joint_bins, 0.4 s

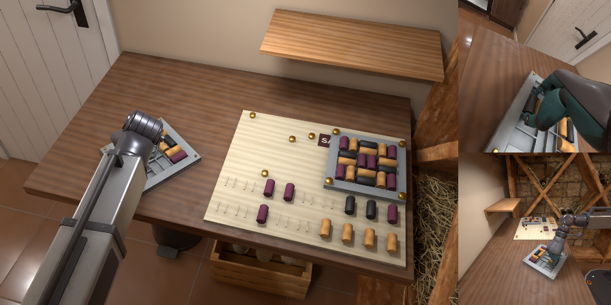R joints 10 91 138 30 -67 -54, 735 -23 891, -1 1 -100, 78 62 0, 21, tips 14 18 122, 15 77 123, 7 32 70, -7 29 64, -17 31 56. Torso joints 584. Base. Camera 42 -300 1725, 66 1 -75, 1 -100 0

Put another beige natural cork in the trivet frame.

129 135 128 126 123 133 103 129 121 127 128 136 127 128 130 135 127 129 134 127 129 136 128 128 128 128
